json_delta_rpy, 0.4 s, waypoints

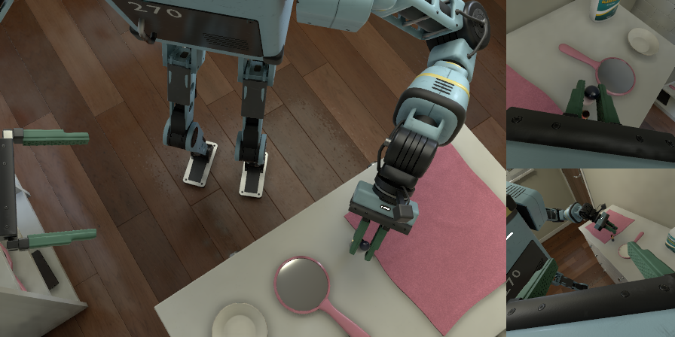R 469 -18 426, -37 84 -40, 93 35 -13, 110. L 408 395 105, 73 -15 -66, -21 -98 0, 19. Camera 595 221 976, -33 -6 -94, -21 98 1

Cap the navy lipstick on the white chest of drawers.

{"right": {"position": {"x": 0.0, "y": 0.1, "z": -0.1}}, "left": {"position": {"x": -0.4, "y": 2.2, "z": -0.4}, "rotation": {"roll": 0.1, "pitch": 0.0, "yaw": 0.0}, "grip": 0.00}}
